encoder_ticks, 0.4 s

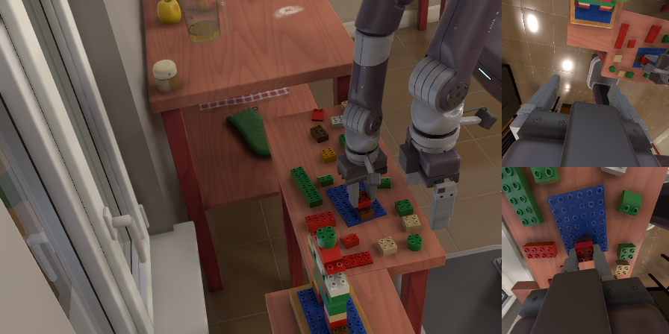R joints -36 64 24 81 0 11 116, 378 39 811, 0 0 -100, -99 -16 0, 30. L joints 23 15 22 117 0 26 -23, 352 311 1059, 0 0 -100, 0 -100 0, 94. Torso joints 830. Base. Camera 656 958 1759, -3 -75 -65, -98 15 -12
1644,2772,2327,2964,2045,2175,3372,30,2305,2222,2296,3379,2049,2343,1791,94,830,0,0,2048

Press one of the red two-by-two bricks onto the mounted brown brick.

1645,2803,2322,2938,2046,2176,3370,21,2304,2227,2295,3373,2048,2346,1791,94,830,0,0,2048
